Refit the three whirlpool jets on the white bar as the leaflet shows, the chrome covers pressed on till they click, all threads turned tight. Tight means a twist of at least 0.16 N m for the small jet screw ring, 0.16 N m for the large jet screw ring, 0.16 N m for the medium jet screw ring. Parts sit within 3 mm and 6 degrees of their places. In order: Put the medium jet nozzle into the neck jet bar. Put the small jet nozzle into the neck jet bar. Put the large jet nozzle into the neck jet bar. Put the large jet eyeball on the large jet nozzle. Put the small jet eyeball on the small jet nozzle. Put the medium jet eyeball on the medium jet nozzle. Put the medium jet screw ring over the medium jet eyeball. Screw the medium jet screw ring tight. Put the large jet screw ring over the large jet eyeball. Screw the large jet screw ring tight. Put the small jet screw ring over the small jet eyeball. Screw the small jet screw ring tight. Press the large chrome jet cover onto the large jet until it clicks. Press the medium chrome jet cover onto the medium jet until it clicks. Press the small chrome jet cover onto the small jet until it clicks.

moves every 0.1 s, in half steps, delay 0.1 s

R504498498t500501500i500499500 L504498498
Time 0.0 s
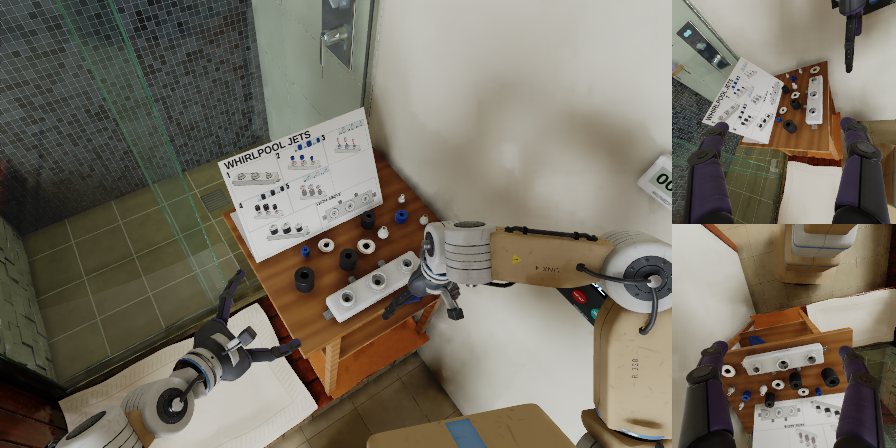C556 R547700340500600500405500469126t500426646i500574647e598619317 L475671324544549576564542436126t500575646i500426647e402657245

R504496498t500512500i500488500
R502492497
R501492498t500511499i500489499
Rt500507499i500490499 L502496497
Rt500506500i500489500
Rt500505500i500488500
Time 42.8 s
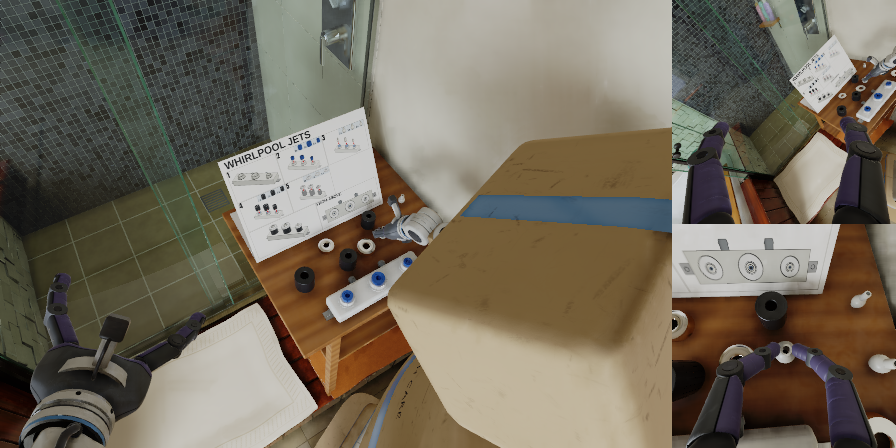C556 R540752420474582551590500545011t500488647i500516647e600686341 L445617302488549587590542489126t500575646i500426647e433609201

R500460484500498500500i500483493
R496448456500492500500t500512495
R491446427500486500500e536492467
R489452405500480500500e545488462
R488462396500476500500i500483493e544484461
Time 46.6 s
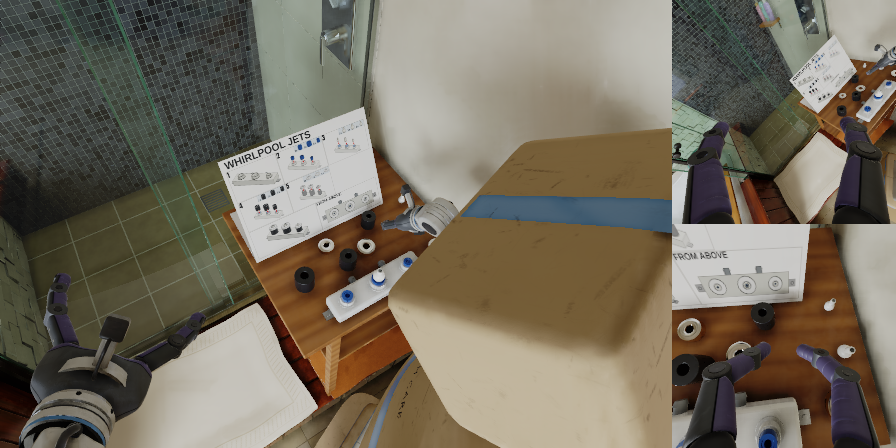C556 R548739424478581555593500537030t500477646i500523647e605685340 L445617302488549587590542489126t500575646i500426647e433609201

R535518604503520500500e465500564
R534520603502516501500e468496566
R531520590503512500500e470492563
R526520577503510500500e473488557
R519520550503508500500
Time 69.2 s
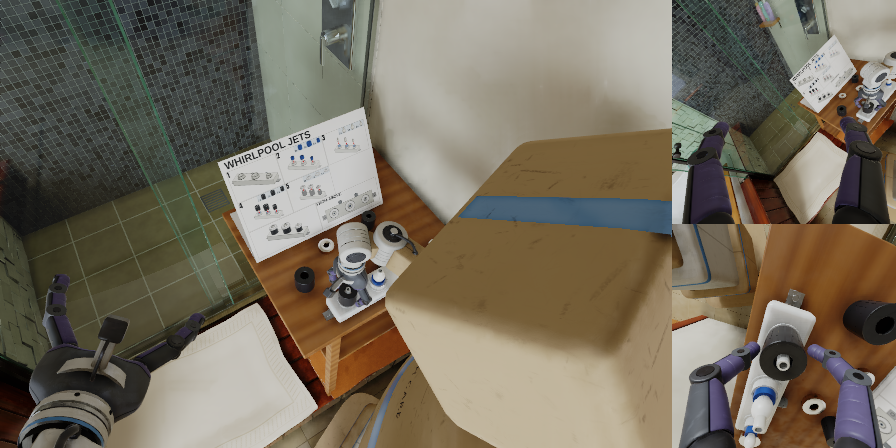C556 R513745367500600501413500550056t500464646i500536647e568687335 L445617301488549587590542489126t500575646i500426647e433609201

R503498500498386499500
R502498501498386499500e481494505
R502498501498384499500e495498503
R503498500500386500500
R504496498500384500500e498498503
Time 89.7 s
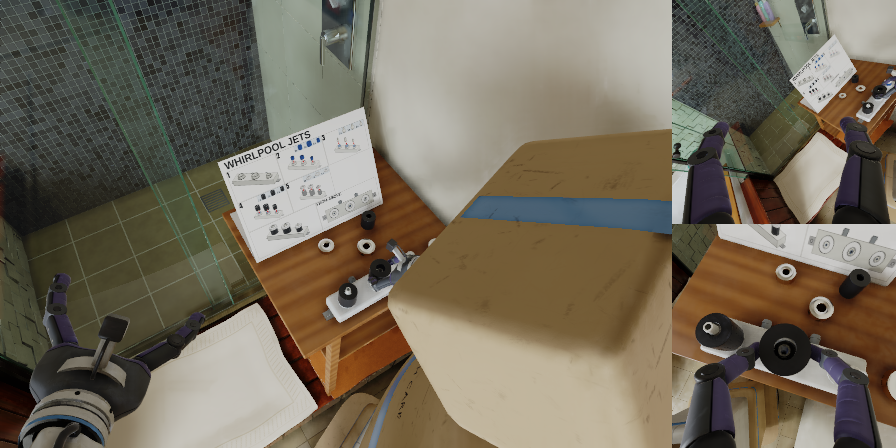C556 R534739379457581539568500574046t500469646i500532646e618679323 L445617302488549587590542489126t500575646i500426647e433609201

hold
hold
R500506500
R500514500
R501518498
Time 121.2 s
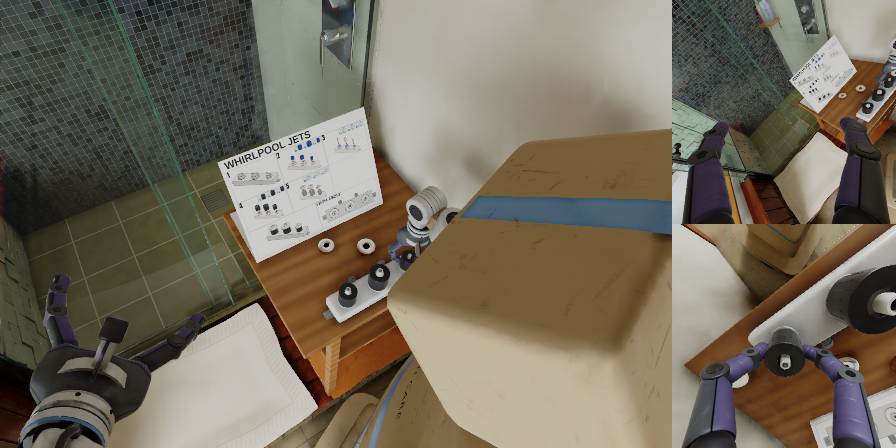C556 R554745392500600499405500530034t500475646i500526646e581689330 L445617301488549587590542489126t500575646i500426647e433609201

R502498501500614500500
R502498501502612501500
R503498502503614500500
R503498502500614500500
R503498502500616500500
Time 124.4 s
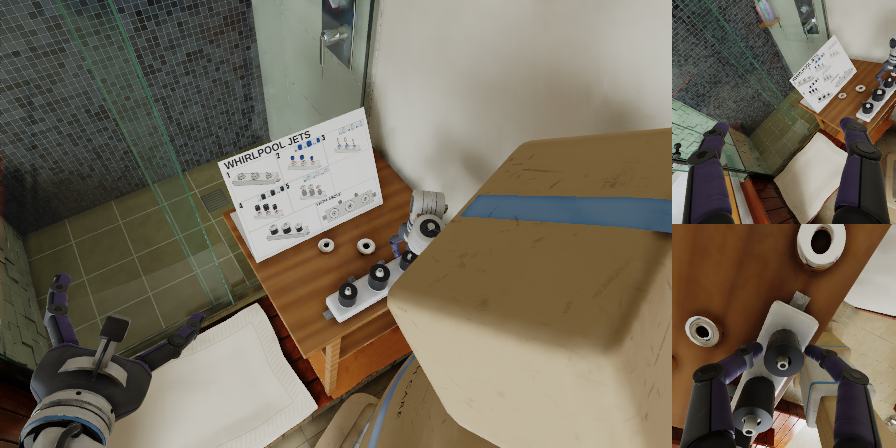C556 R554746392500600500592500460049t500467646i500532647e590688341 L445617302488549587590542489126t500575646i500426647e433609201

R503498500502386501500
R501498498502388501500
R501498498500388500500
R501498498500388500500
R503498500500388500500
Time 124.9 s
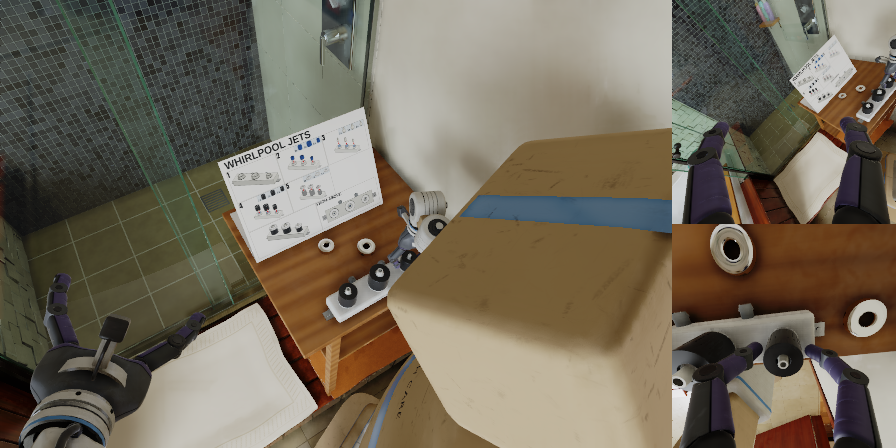C556 R554746392500600500582500557049t500467646i500532647e588689335 L445617302488549587590542489126t500575646i500426647e433609201

R503498500499388502500
R503496500499386502500
R501496498500388500500
R502498501500388500500
R503500500500386500500
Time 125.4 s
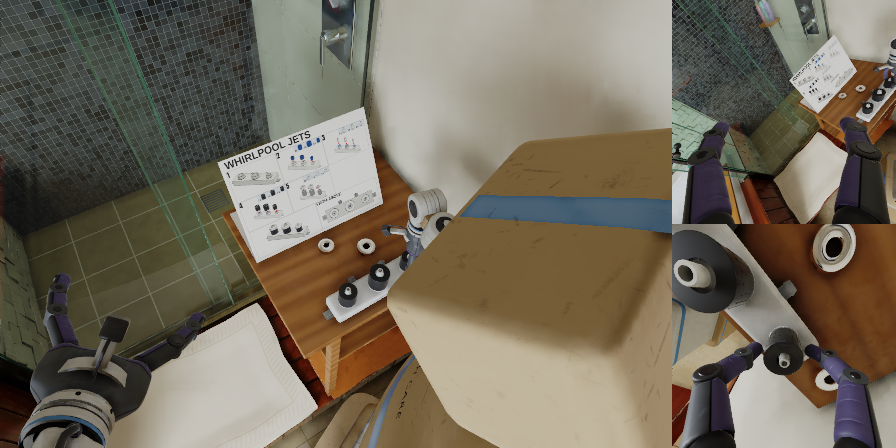C556 R554746392501600500496500600049t500467646i500532647e586689332 L445617302488549587590542489126t500575646i500426647e433609201

R501498498499386502500
R503498500500386500500
R503498500500386500500
R503498500500386500500
R500498500499386502500
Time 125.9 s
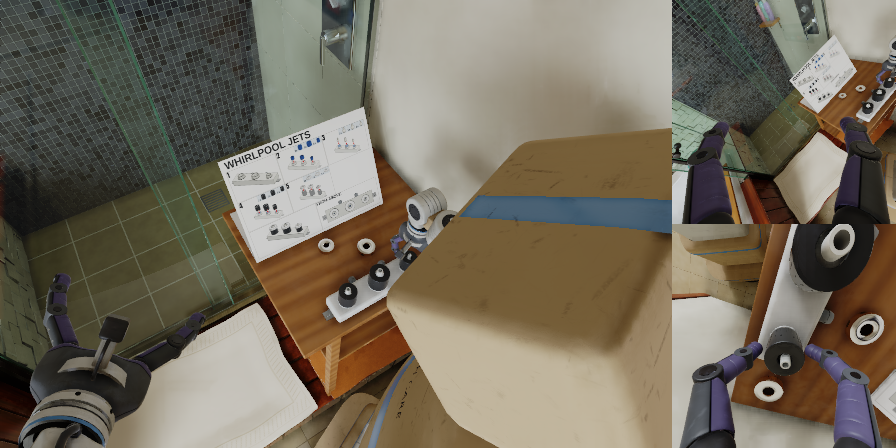C556 R554746392501600500413500550049t500467646i500533647e582689331 L445617302488549587590542489126t500575646i500426647e433609201

R501498498500384500500
R503498500500386500500e475498506
R503498500500388500500
R501498498500386500500
R503498500500388500500
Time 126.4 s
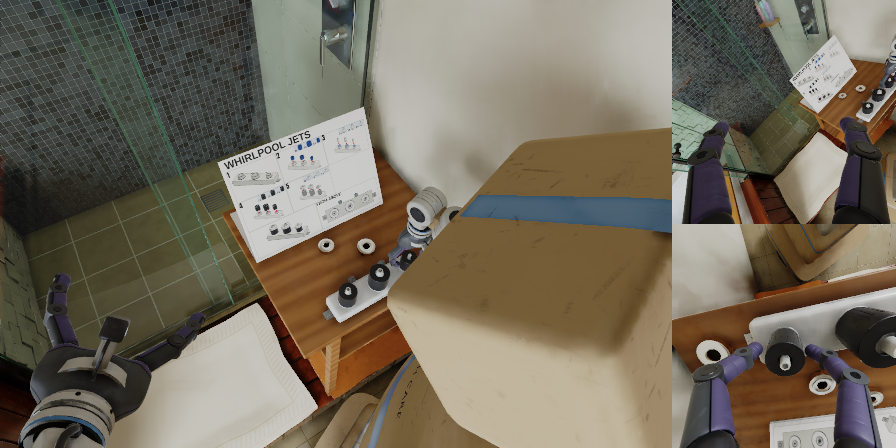C556 R554746392500600500408500460049t500467646i500533647e577688331 L445616302488549587590542489126t500575646i500426647e433609201

R503498500498388499500
R503498500498388499500
R502496501500388500500
R501498498500386500500
R501498498500386500500
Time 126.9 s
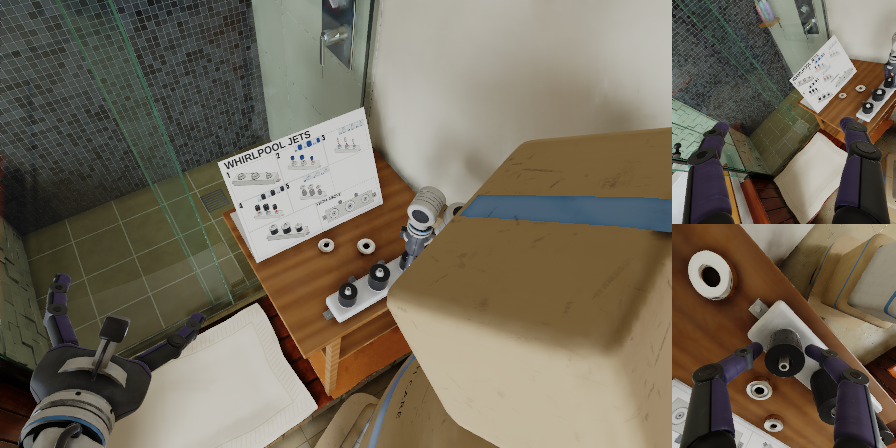C556 R554746392500600500495500400049t500467646i500533647e571688333 L445617302488549587590542489126t500575646i500426647e433609201

R503498500500396500500e485498509
R502496501500434500500
R503498500500472500500
hold
hold
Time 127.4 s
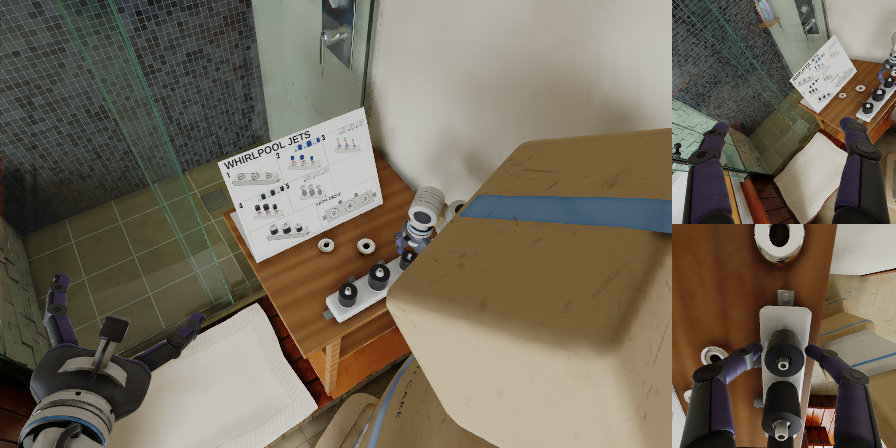C556 R554746392500600501553501415049t500467646i500533647e569687334 L445617302488549587590542489126t500575646i500426647e433609201

R501496498t500505500i500495500
hold
Rt500505500i500495500
R501498498t500505500i500495500
Rt500505500i500495500
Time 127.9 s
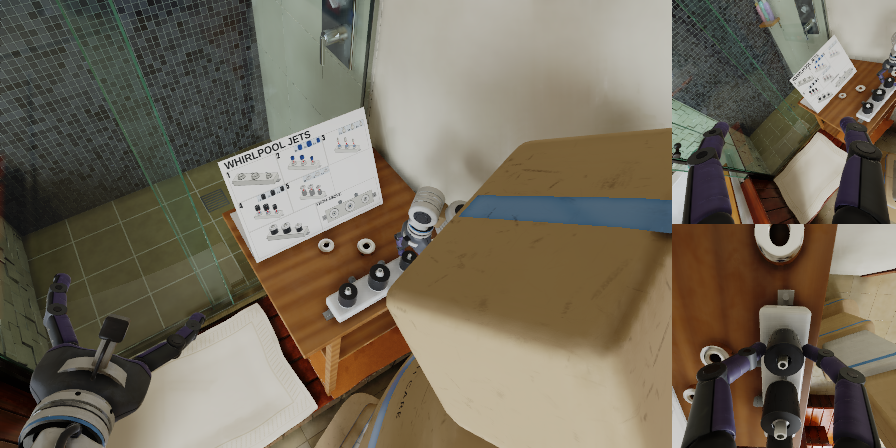C556 R554746392500600501553500415040t500472646i500528647e569687334 L445617302488549587590542489126t500575646i500426647e433609201

R501498498500508500500t500501500i500498500
R503498500500544500500t500509497i500487496
R503498500500586500500t500517494i500475491
R503498500500608500500t500522491i500468486
R503498500500614500500i500469487
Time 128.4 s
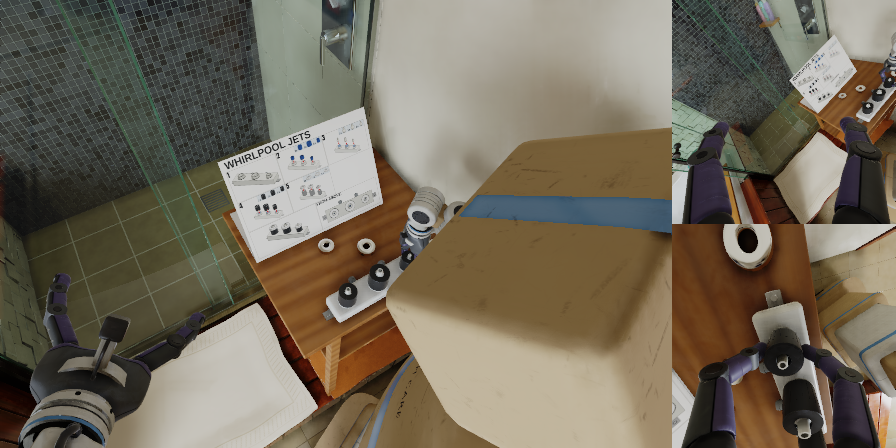C556 R553746392501600500506500400034t500474646i500525646e572688333 L445617302488549587590542489126t500575646i500426647e433609201

R503498500500614500500t500522492i500468487
R503498500502614501500
R501498498502616501500
R501498498502614501500
R501498498500614500500
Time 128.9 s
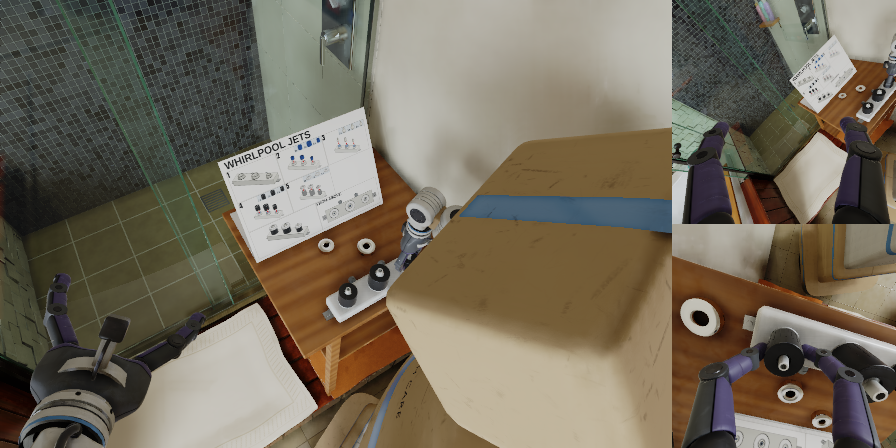C556 R554746392500600500424500435034t500475645i500525646e576688331 L445616302488549587590542489126t500575646i500426647e433609201

R501498498500614500500
R501498498500612500500
R501498498500614500500
R501498498500616500500
R501498498502614501500
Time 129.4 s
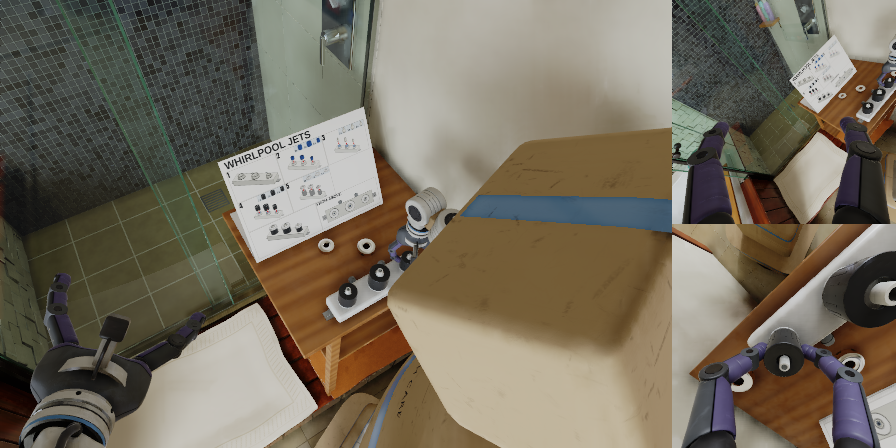C556 R554746392501600499405501530034t500475645i500525646e581689331 L445617302488549587590542489126t500575646i500426647e433609201

R501498498502614501500
R501496498500612500500
R501496498500614500500
R501498498500612500500
R501498498500612500500
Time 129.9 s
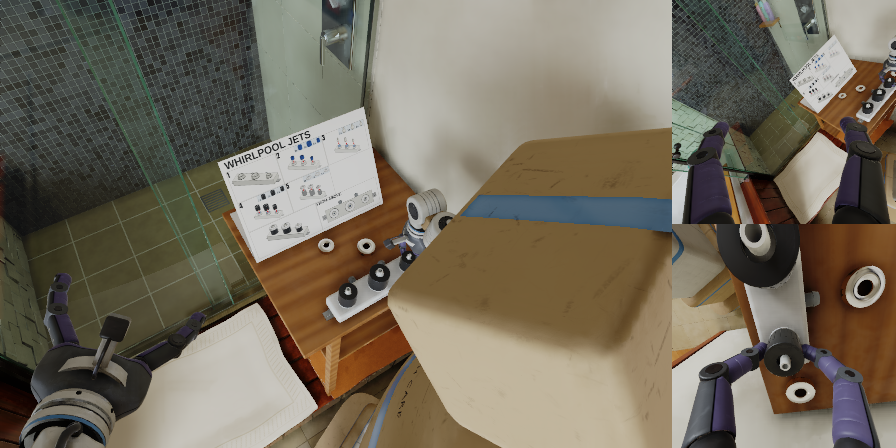C556 R554746392500600500485500599034t500475645i500525646e585689332 L445617302488549587590542489126t500575646i500426647e433609201

R501498498500614500500
R500498500500612500500
R502498501500614500500
R503496500500614500500
R503498500500612500500
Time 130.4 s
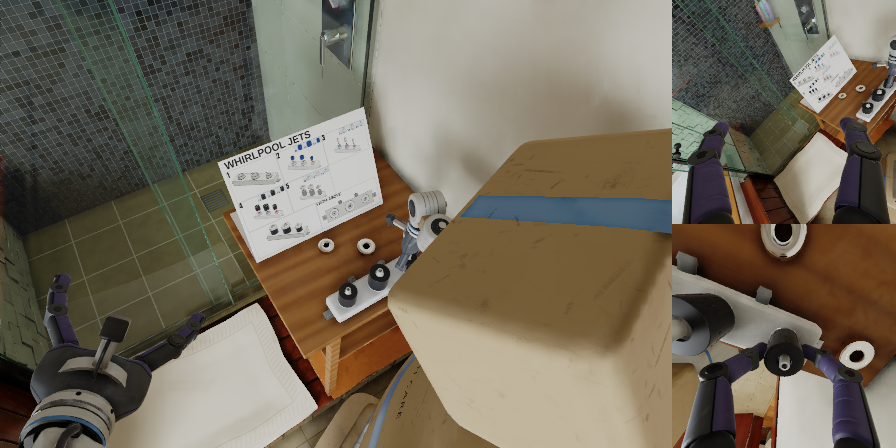C556 R554746392500600500576501564034t500475645i500525646e588689335 L445617301488549587590542489126t500575646i500426647e433609201

R502498501500612500500
R503498500500614500500
R503498500500612500500
R503498500500612500500
R503498500500612500500
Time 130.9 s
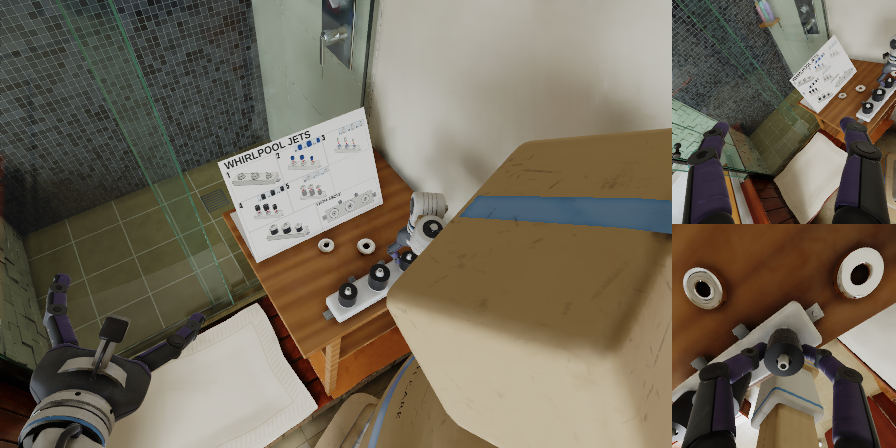C556 R554746392499600500595501470034t500475646i500525646e589688340 L445617302488549587590542489126t500575646i500426647e433609201

R503498500500614500500
R503498500498614499500
R503498500498608499500e500496523
R503498500500570500500
R501496498500528500500
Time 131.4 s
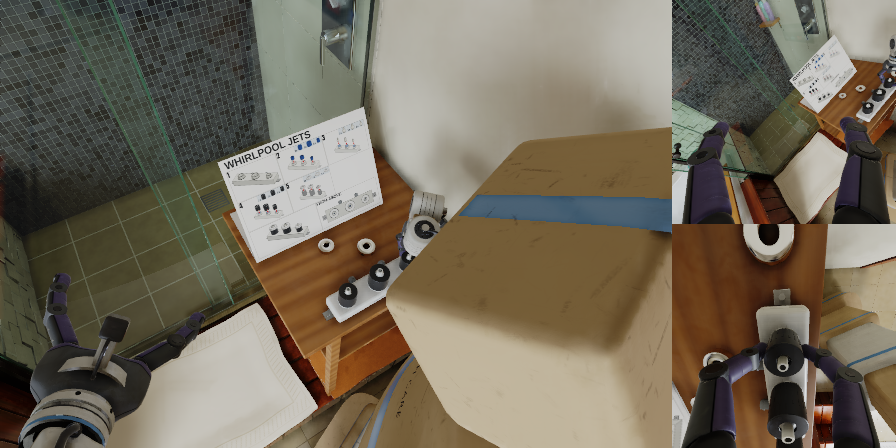C556 R553747392500600500540500408034t500474646i500525646e590688345 L445616302488549587590542489126t500575646i500426647e433609201

hold
hold
Rt500517494i500476491
Rt500506499i500491498
Rt500499500i500501500
R506498502500496500500t500497500i500503500
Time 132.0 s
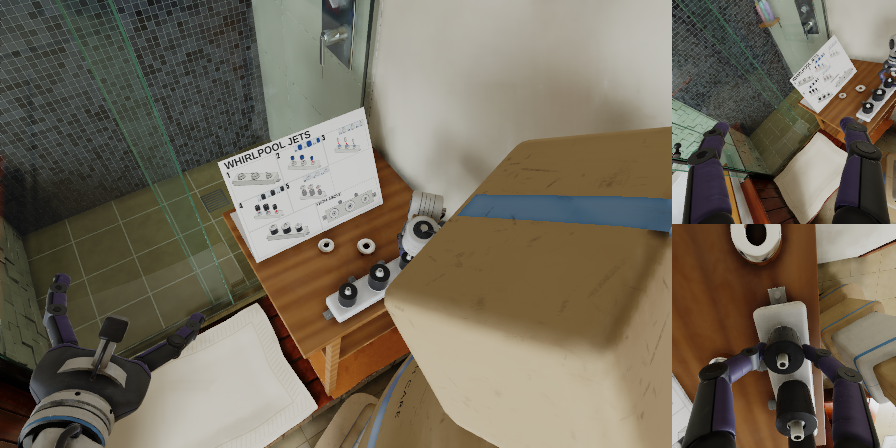C556 R553746392500600500535500406034t500474646i500525646e590688345 L445617301488549587590542489126t500575646i500426647e433609201

R506498502500460500500t500496500i500505500
R504498501500426500500t500483500i500517500
R503490500496432502500t500481500i500521500
R502478501492458504500t500485500i500516500
R503466502496470502500t500494500i500507500
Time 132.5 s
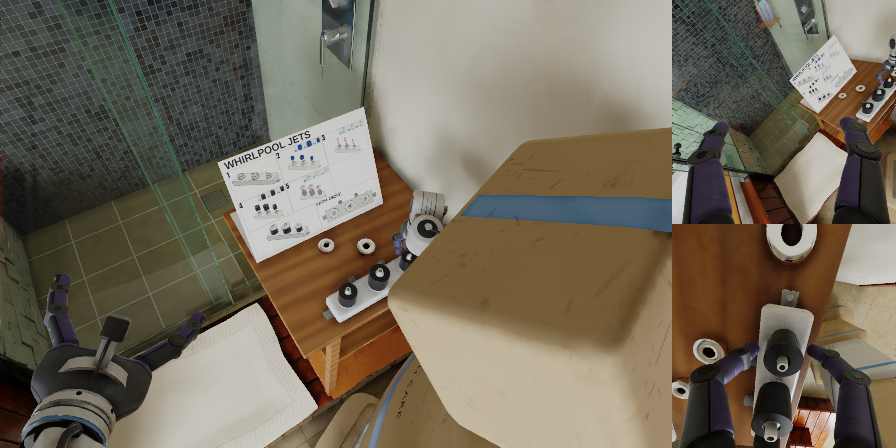C556 R554745392500600498568499427070t500456646i500543647e591688344 L445616302488549587590542489126t500575646i500426647e433609201

R509460505503468500500t500499500
R520462510512468497500
R530466516522474497500
R538480523531480496500
R545494527534486496500
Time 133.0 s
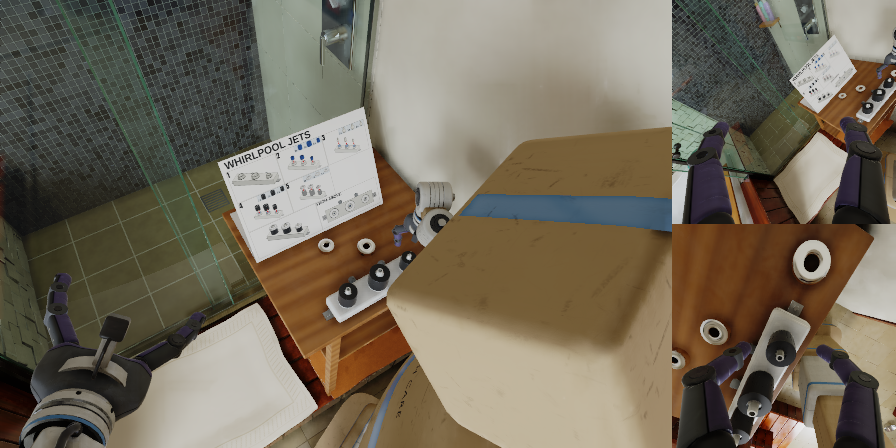C556 R557737394501600505584502445077t500453646i500546647e599686347 L445617302488549587590542489126t500575646i500426647e433609201

R549508531535488492500
R552518531537486488500
R548520530536484487500
R546522529533482488500e497502423
R545524527530478485500e492500423
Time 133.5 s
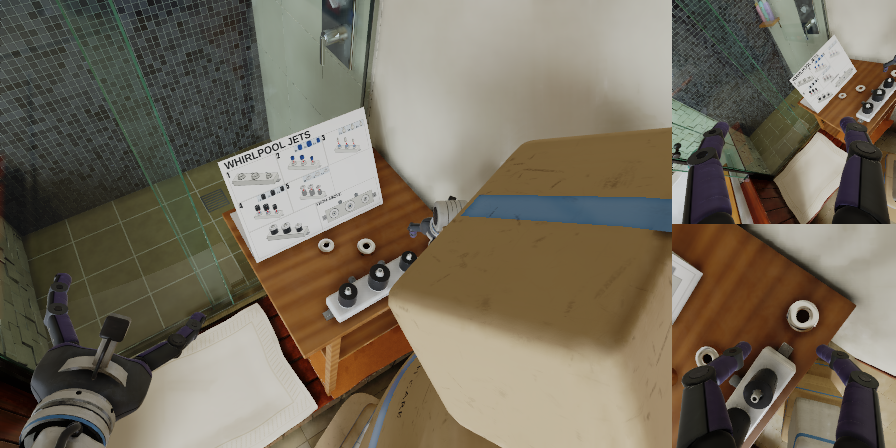C556 R570740404506592538591510461077t500453646i500546647e606685332 L445617302488549587590542489126t500575646i500426647e433609201

R541528522524472486500e499494433
R534534519520468488500e512490453
R524536514513466490500
R518534509508464493500
R512530504502466494500
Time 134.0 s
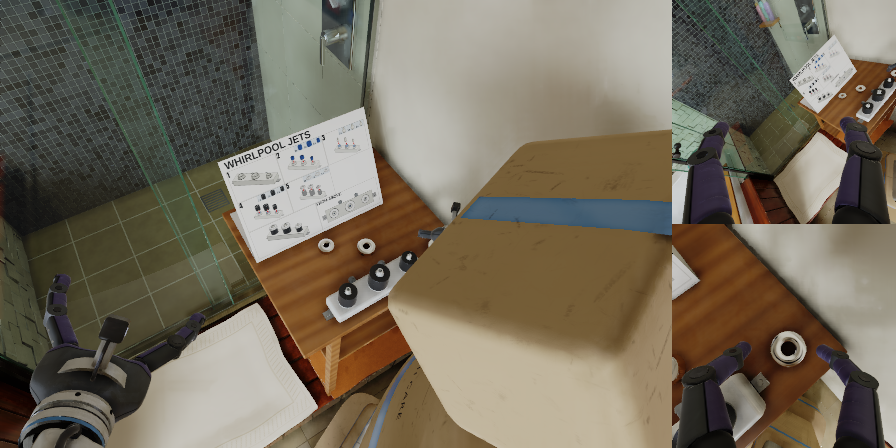C556 R578747410505584553599504484077t500453646i500546647e608683322 L445617301488549587590542489126t500575646i500426647e433609201

R508524499501474496500
R504516498501482498500
R501508498500490500500
hold
hold
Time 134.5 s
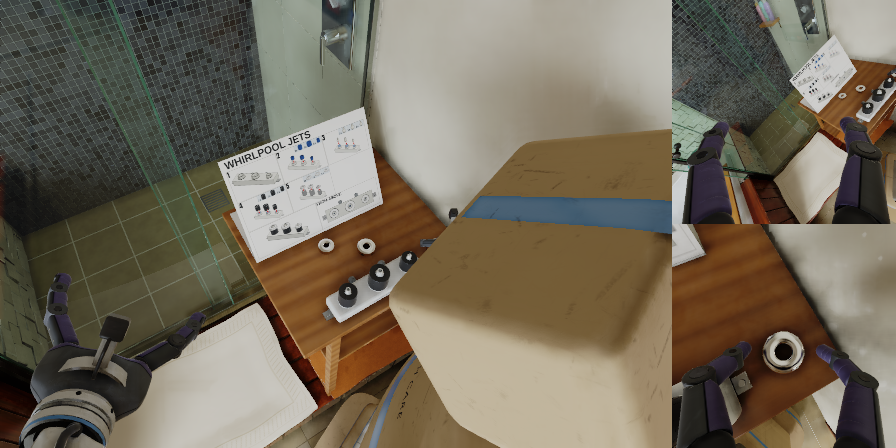C556 R579752410497584555600500505077t500453646i500546647e612682322 L445617302488549587590542489126t500575646i500426647e433609201

R503498500500500500500
R503500500t500505500i500496500
R501512498
R500524497i500496500
R500526497t500504500i500495500
R500520500t500504500i500495500
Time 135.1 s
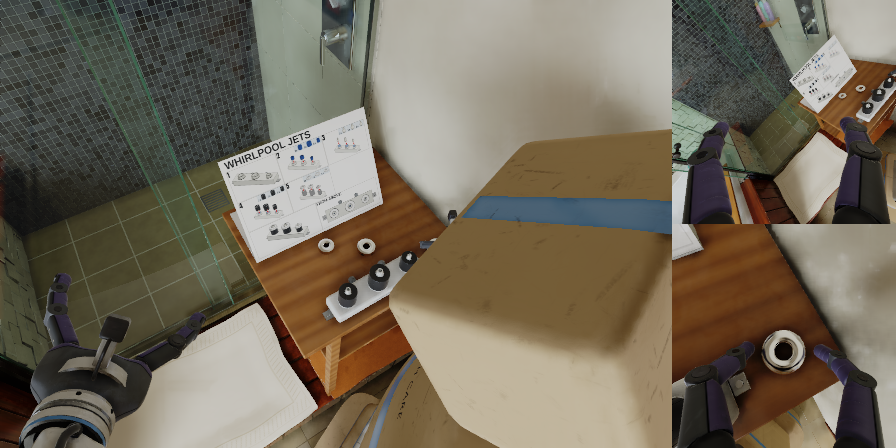C556 R579755410497584555600500505069t500457646i500543647e612682323 L445617302488549587590542489126t500575646i500426647e433609201

R501512498t500505500i500495500
Rt500505500i500495500
Rt500505500i500495500
Rt500505500
Rt500505500i500495500
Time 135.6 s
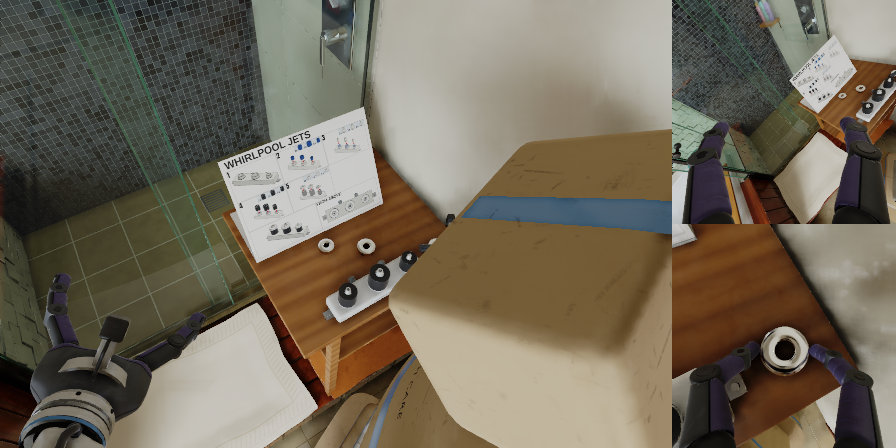C556 R579758410497584555600500505056t500465646i500538647e611683323 L445616301488549587590542489126t500575646i500426647e433609201

Rt500506499i500491499
Rt500517495i500472493
R502496501t500528490i500456484
R500478500t500531488i500453480
R498456499t500532488i500452480e515492494
R493432492500496500500e521488489
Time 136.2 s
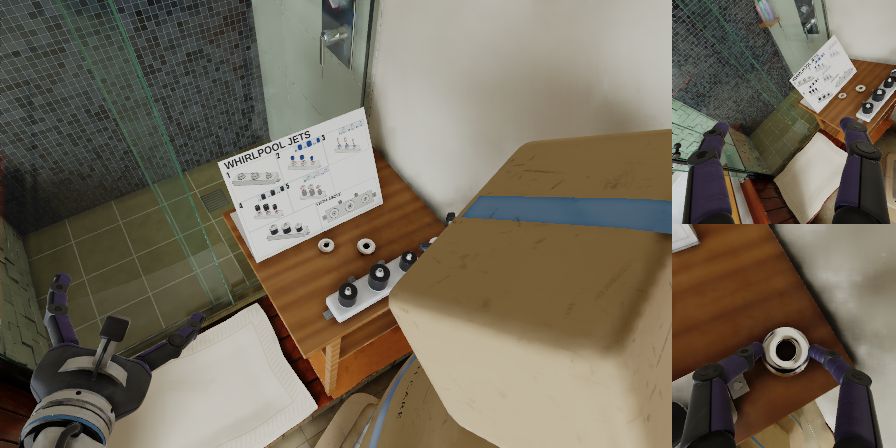C556 R579756410497584555600500505051t500468645i500536646e611683323 L445617302488549587590542489126t500575646i500426647e433609201

R483414486500492500500e523486487
R467414474500486500500e518488484
R450424463500478500500e516490487
R437444453500472500500e511492489
R430460447500466500500
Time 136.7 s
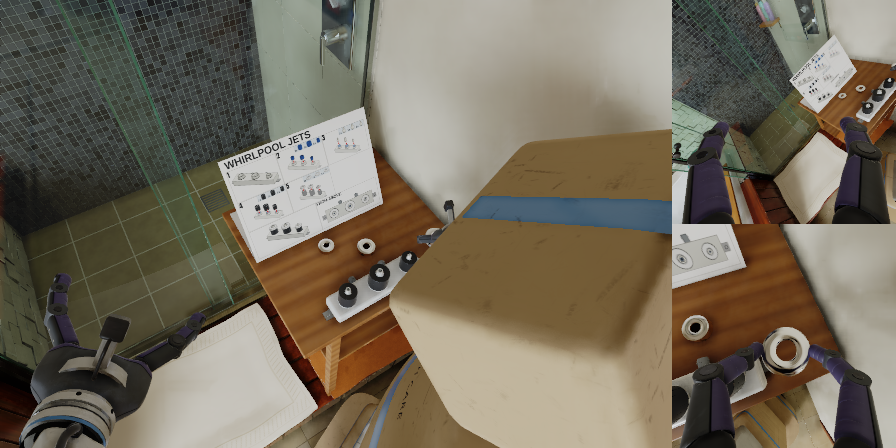C556 R568735402489584554598500520051t500468645i500536646e617679319 L445617302488549587590542489126t500575646i500426647e433609201

R430478447500464500500
R428488449500462500500
R430494450499462502500
R432496451499460502500
R436496452499462502500
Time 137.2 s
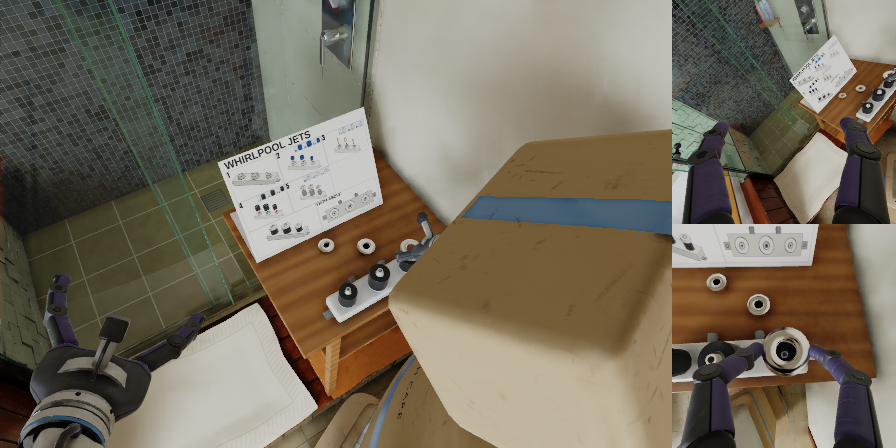C556 R549732390473584547586500551051t500468645i500536646e616679318 L445617301488549587590542489126t500575646i500426647e433609201

R437496453500464503500e500504513
R441500456500466503500e498506516
R448506459500468500500e494506518
R464512472500478500500
R482516484499488502500
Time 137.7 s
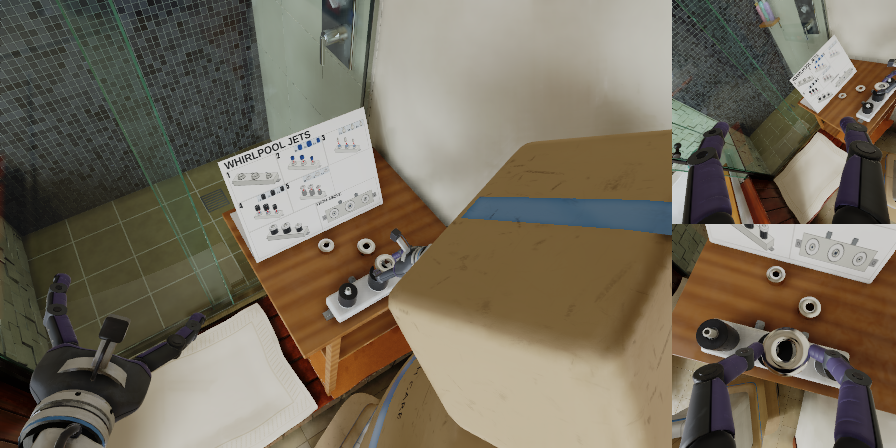C556 R536733380461584538570499572051t500468645i500536646e616680320 L445616301488549587590542489126t500575646i500426647e433609201

R493512492
hold
hold
hold
R500506500
R498516499
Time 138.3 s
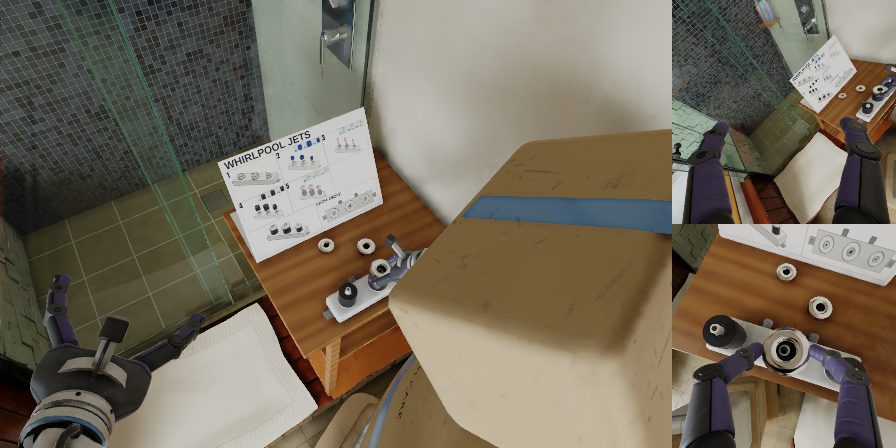C556 R534735378459584537567500574051t500468645i500536646e615680321 L445617301488549587590542489126t500575646i500426647e433609201

R500520497
R501518498
R503510500
hold
hold
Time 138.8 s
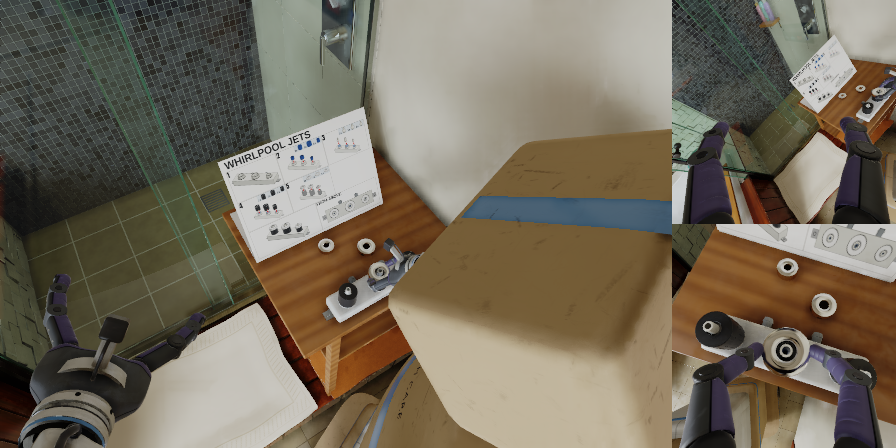C556 R533739378459583537567500574051t500469645i500536646e614680321 L445616301488549587590542489126t500575646i500426647e433609201

hold
R503506500
R503510500
R503512500
R503516500
R503518500
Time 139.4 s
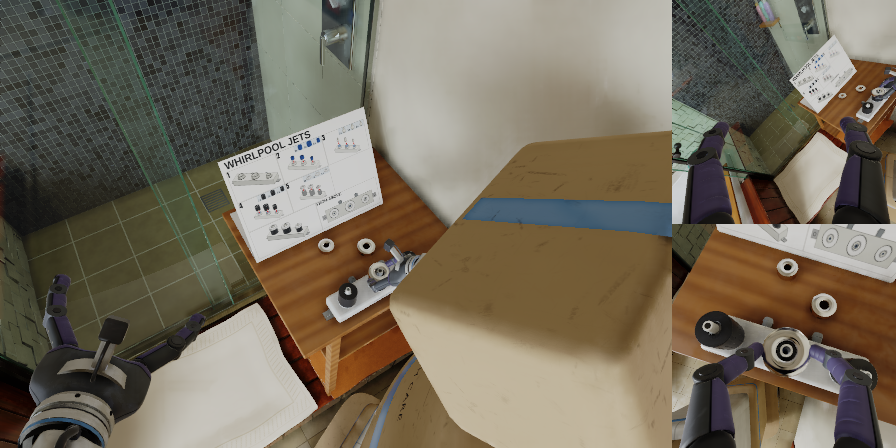C556 R533739378459583537567500574051t500469645i500536646e614680321 L445616301488549587590542489126t500575646i500426647e433609201

R503518500
R503518500
hold
hold
R503508500
R503498500
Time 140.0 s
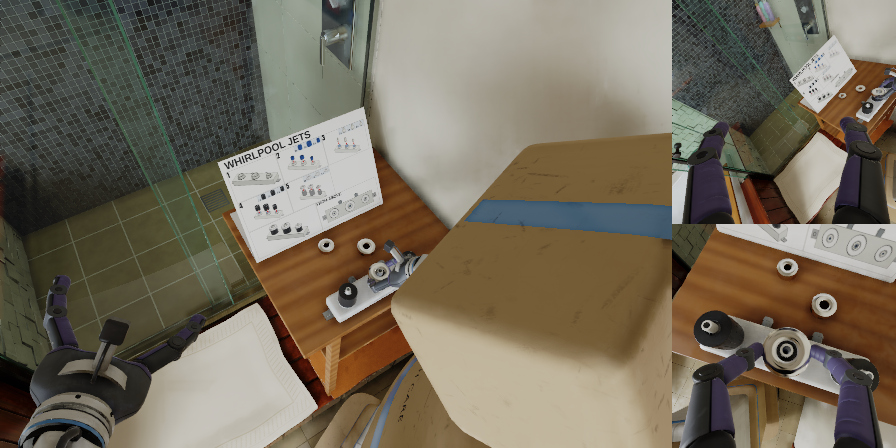C556 R533740378459583538567500574051t500469645i500537646e614680320 L445616301488549587590542489126t500575646i500426647e433609201

R502494501
R502492501
R503492500500500500500
hold
hold
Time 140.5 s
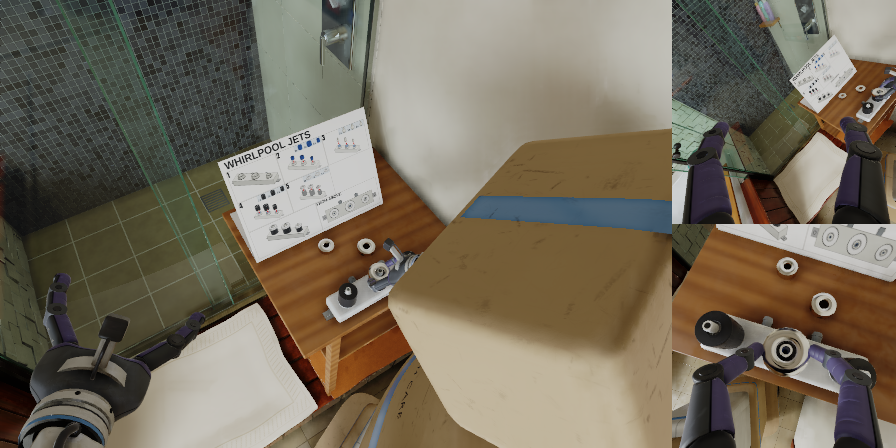C556 R534739378460584537567500574051t500469645i500536646e614681320 L445617302488549587590542489126t500575646i500426647e433609201

Rt500524492i500463487
Rt500508498i500486498
Rt500499500i500501500
R500490500t500497500i500503500
R502474501t500496500i500505500
R502462507t500489500i500509500
R499466527i500505500
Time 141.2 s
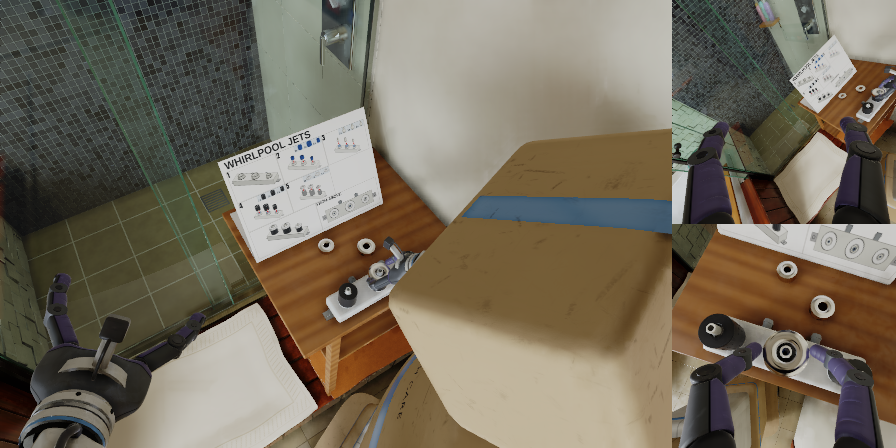C556 R533736379459584537567500574059t500464645i500540647e614680321 L445616301488549587590542489126t500575646i500426647e433609201

R493480551500504500500t500494501
R490510574502506501500
R486534589502508501500i500499500e460522557
R487546591500508503500e457518561
R489550588500508503500
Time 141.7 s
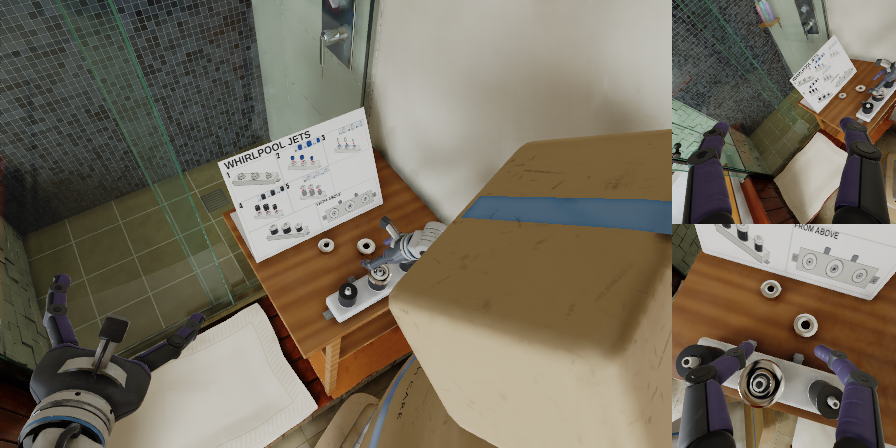C556 R530737395461583540571500571071t500456646i500544647e607685333 L445617302488549587590542489126t500575646i500426647e433609201

R491556572502508501500
R494556549502506501500
R497548526502504501500
R501534511
R503518502
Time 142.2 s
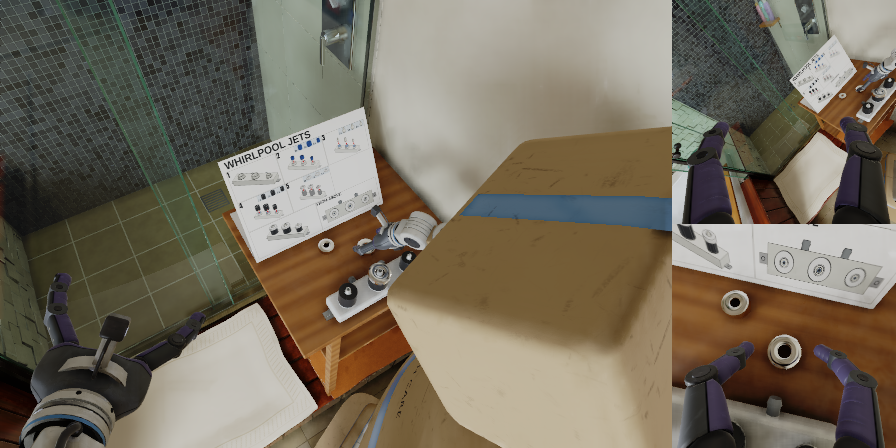C556 R528751410462582542574500567071t500456646i500544647e599687341 L445617302488549587590542489126t500575646i500426647e433609201

hold
hold
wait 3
R501498496
hold
R501498498
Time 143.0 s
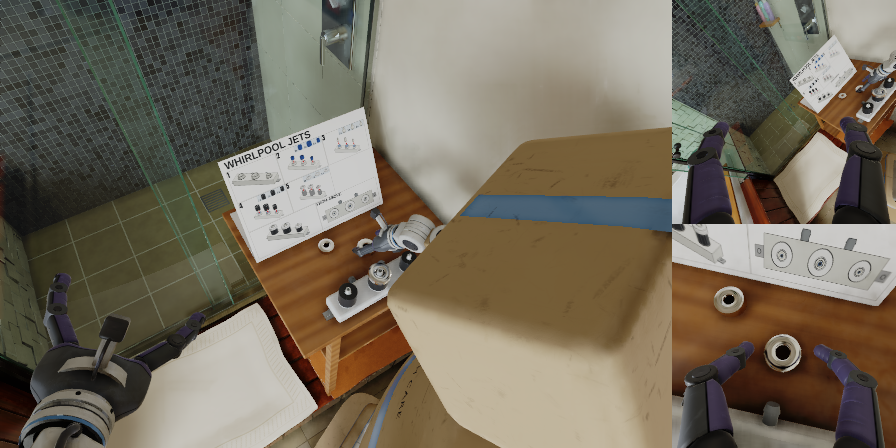C556 R528752410462582542574500567071t500456646i500544647e599687340 L445617302488549587590542489126t500575646i500426647e433609201

hold
hold
R501510498500502500500t500505500i500495500
R500524497
R500528497i500495500
R501522498t500505500i500495500
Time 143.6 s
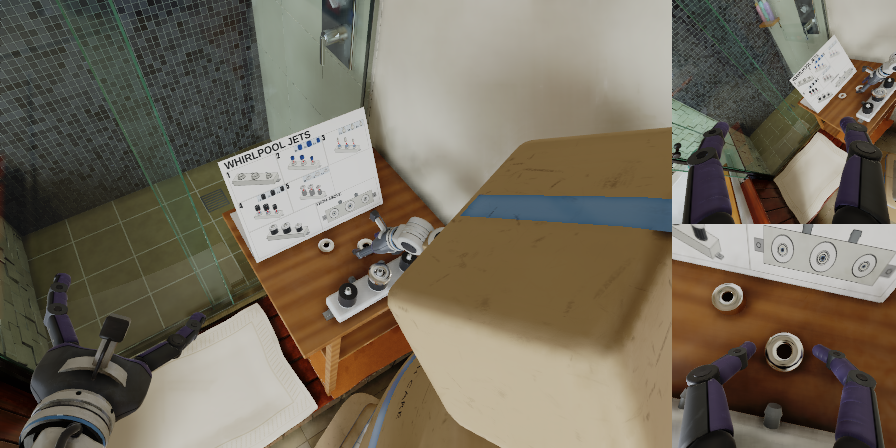C556 R528756409462582542575500566063t500460647i500540647e598687341 L445617302488549587590542489126t500575646i500426647e433609201

R501512498t500505500i500495500
Rt500505500i500495500
Rt500506500i500495500
Rt500506500i500495500
Rt500506500i500495500
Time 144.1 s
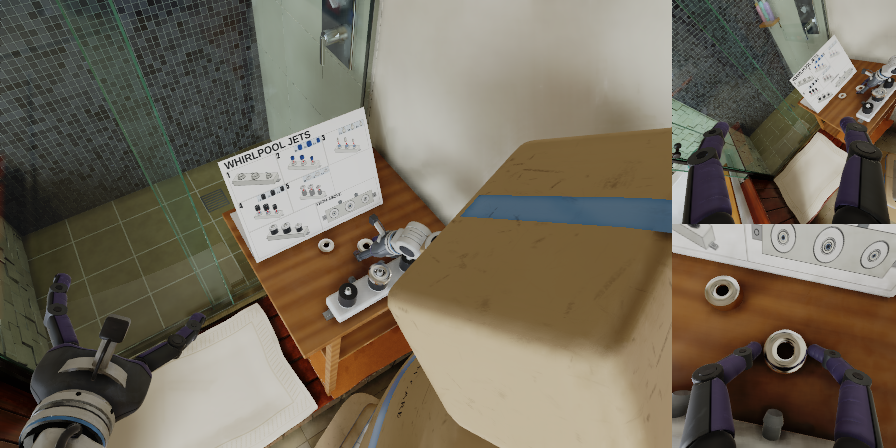C556 R528758409462582543575500566051t500467647i500535647e597687341 L445616301488549587590542489126t500575646i500426647e433609201

Rt500502499i500499499
Rt500513496i500481495
R503496500t500524492i500464488
R503476500t500532487i500454480
R501452496e516498500
R498428486500498500500t500532487i500455480
R494412472500494500500
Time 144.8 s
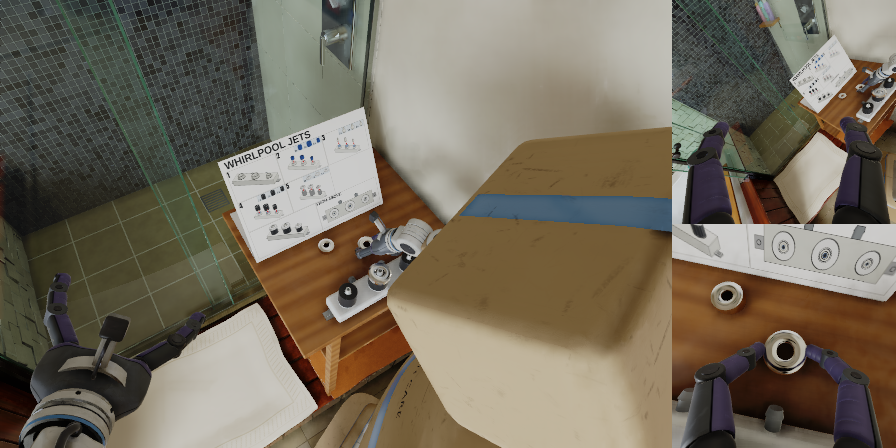C556 R528752409462582542575500566045t500471645i500532646e600687340 L445617302488549587590542489126t500575646i500426647e433609201

R487410452500488500500
R479422433500484500500
R474446413500480500500e517496475
R470466400500476500500e522492479
R466484392500470500500e524492483
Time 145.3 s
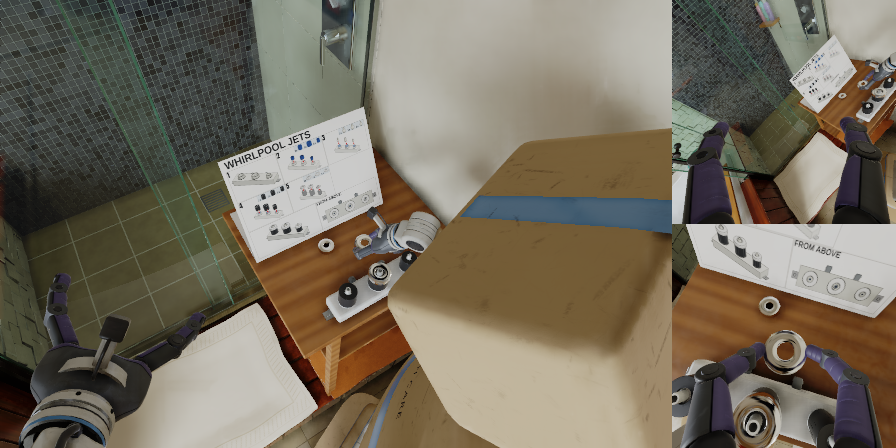C556 R523734393457582538566500575045t500471645i500532646e605685333 L445617301488549587590542489126t500575646i500426647e433609201

R467494393500468500500e518494486
R471500404500472500500e512496491
R476506417499474502500
R485514445499482502500
R494518469500490500500
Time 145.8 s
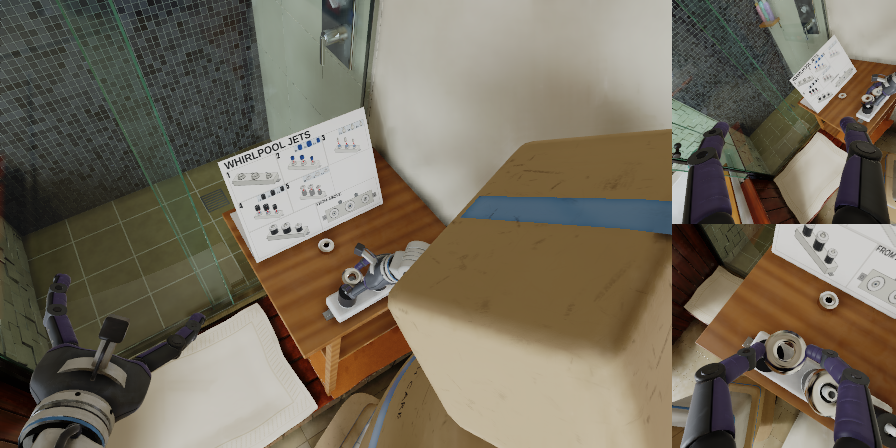C556 R515734368449582526545500589045t500471645i500532646e609684330 L445617301488549587590542489126t500575646i500426647e433609201

R498512486500496500500
hold
hold
hold
hold
R502508501
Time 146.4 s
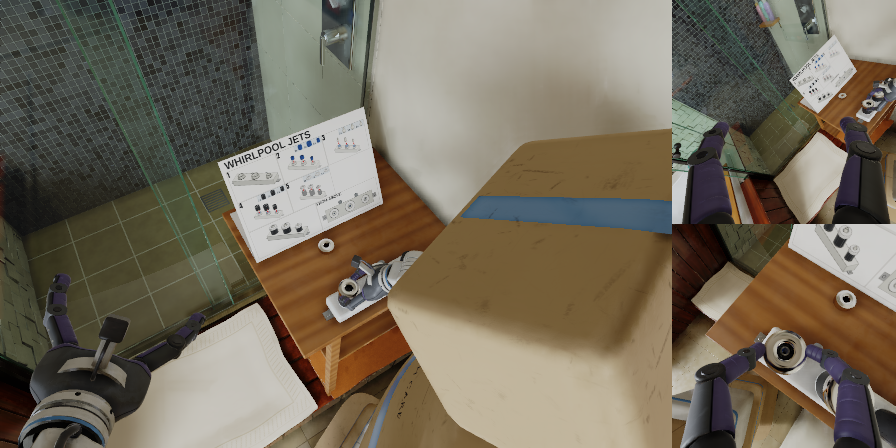C556 R514736366449582525543500590045t500471645i500532646e608684330 L445617301488549587590542489126t500575646i500426647e433609201

R499518502
R500522500
R503518500
hold
hold
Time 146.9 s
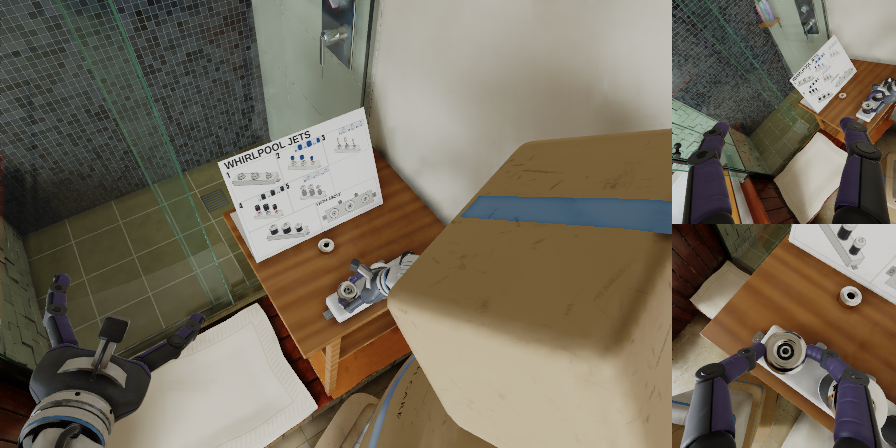C556 R513740366449582525543500590045t500471645i500532646e608684330 L445617301488549587590542489126t500575646i500426647e433609201

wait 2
R502506501
R502510501
R503514500498500499500
R504516501
R504518501
